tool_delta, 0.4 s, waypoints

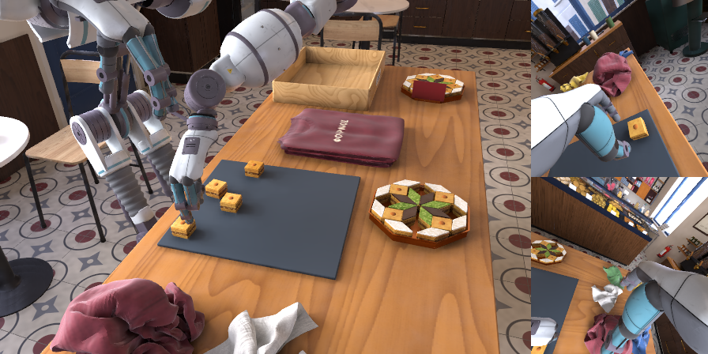R -209 246 630, 0 100 0, 79 0 -61, 119, tips 21 -14 152, 30 130 154, 6 130 155. L -185 575 783, 1 100 -1, 17 1 99, 30, tips 21 -23 154, 22 -93 154, 9 -54 92. Base. Camera 652, -2 54 84, 100 5 0

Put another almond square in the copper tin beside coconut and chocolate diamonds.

R500500500500500500500 L536496507500501525501t500501500i500500500m500500500 B500500500
